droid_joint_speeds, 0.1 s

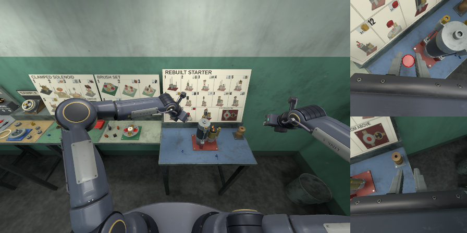R joints 93 31 88 101 113 -48 26, 484 -476 261, 56 -15 -82, -26 -97 1, 21. L joints 4 51 45 87 117 -41 17, 578 -53 210, 40 -40 -82, -71 -70 0, 26. Torso joints 535. Base. Head 0 45. Camera 54 -1 749, 71 0 -71, 0 -100 0

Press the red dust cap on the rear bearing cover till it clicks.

[0.00, 0.00, 0.00, 0.00, 0.00, 0.00, 0.00, 0.80, -0.44, -0.06, 0.05, -0.20, 0.08, -0.31, 0.24, 0.99, 0.000, 0.000, 0.000, 0.00, 0.00, 0.00]
